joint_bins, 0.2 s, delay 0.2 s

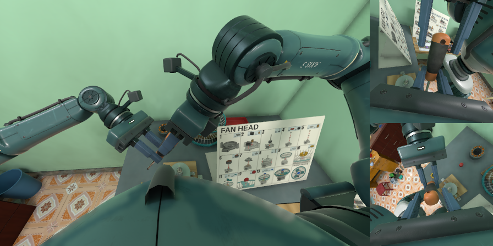R joints 99 37 -75 137 -79 70 -133, 271 -3 1134, 4 49 -87, 83 -50 -24, 52. L joints 64 46 -68 119 130 -71 -50, 274 30 1075, -55 -68 -48, -83 50 24, 26. Torso joints 444. Base. Head -8 48. Camera 107 -11 1371, 66 -9 -74, -14 -99 0

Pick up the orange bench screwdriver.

126 126 126 128 124 127 129 121 128 128 128 128 128 128 128 0 128 128 128 128 128 128
